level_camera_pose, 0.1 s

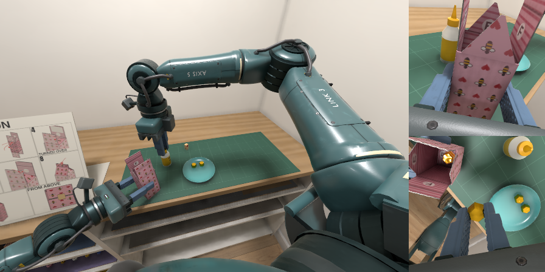R -126 277 315, 0 100 0, 16 0 99, 19. L -197 384 277, 61 17 78, 79 0 -62, 51. Base. Camera 1250, 0 59 81, 100 0 0
R468569329500600500516500599019 L451596319561517578579500438051 B500500500

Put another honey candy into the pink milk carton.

R457565323500600500549500587016 L451596319561517578579500438050
